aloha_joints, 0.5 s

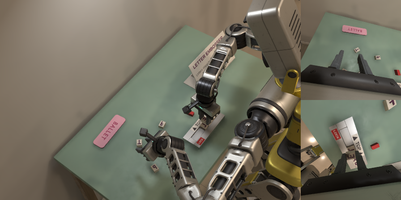R joints 78 -3 -91 99 -102 92 21, 298 97 75, -1 -1 -100, 99 -16 0, 27. L joints 71 99 -88 136 -139 44 58, 402 355 130, 71 -2 -71, -3 -100 0, 44. Torso joints 390. Base. Camera -185 870 1445, 42 -42 -80, -79 -61 -9
[1.231, 1.724, -1.544, 2.379, -2.429, 0.764, 1.007, 0.40, 1.359, -0.050, -1.590, 1.728, -1.774, 1.601, 0.366, 0.25, 0.390, 0.000, 0.000, 0.000]

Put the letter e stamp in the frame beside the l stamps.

[1.230, 1.725, -1.544, 2.379, -2.429, 0.761, 1.006, 0.40, 1.334, -0.156, -1.639, 1.579, -1.804, 1.548, 0.185, 0.20, 0.390, 0.000, 0.000, 0.000]
